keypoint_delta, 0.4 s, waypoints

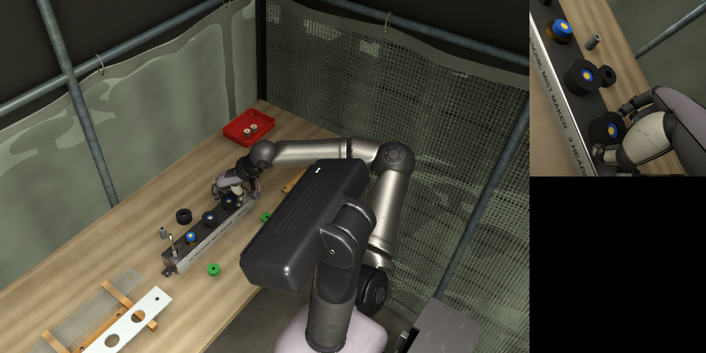R -102 915 826, 0 100 0, -97 1 26, 24, tips 13 14 104, 13 65 105, 5 37 53, -8 35 48. Base. Camera 977, -1 71 71, 100 1 0

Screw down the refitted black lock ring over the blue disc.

R501500501468500484532500515t501519496i502478495m500500500r500502498 B500500500
